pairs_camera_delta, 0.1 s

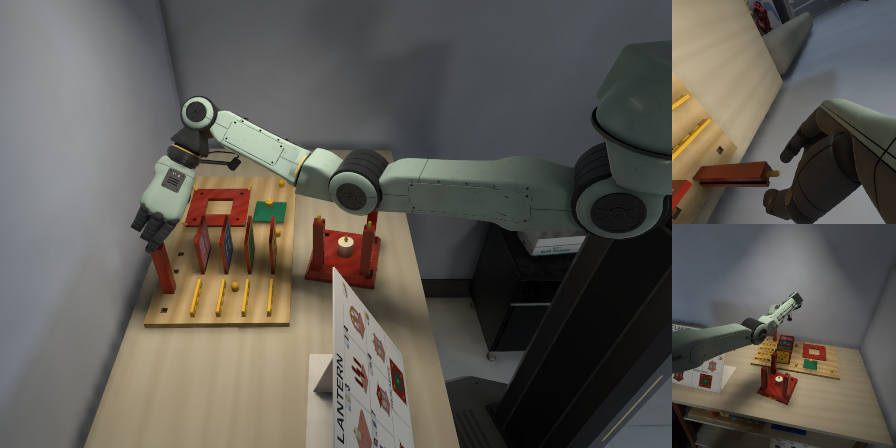R -370 25 960, -53 66 53, 0 63 -78, 24, tips 20 26 148, 20 86 150, 8 52 90, -14 48 80. Base. Camera 846, 3 -75 -66

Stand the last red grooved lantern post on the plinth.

position x=-1 y=+19 z=+16 rotation rx=+0.0 ry=-0.2 rz=+0.0 grip=-6 thumb thumb_x=+0 thumb_y=+4 thumb_z=+0 index index_x=+1 index_y=-6 index_z=+0 middle middle_x=+0 middle_y=+0 middle_z=+0 ring ring_x=+0 ring_y=+0 ring_z=+0 | base forward=+0 left=+0 turn_left=+0.0
